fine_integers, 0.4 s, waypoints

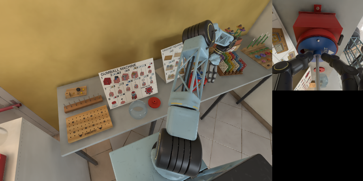R 520 -599 152, -4 43 -90, -100 0 4, 18, tips 0 -23 176, 30 109 168, 0 19 178, -30 115 165. Base. Camera 9 175 920, 56 -23 -80, -38 -93 0
52035,-59870,15218,-19893,20007,4914,1801,0,-2263,17583,3034,10904,16829,0,1867,17788,-3034,11480,16545,0,0,0

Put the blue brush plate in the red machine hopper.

52016,-59882,14572,-19896,20012,4911,303,0,-1938,17468,3034,10874,16828,0,1366,17604,-3034,11546,16482,-3,-2,-1
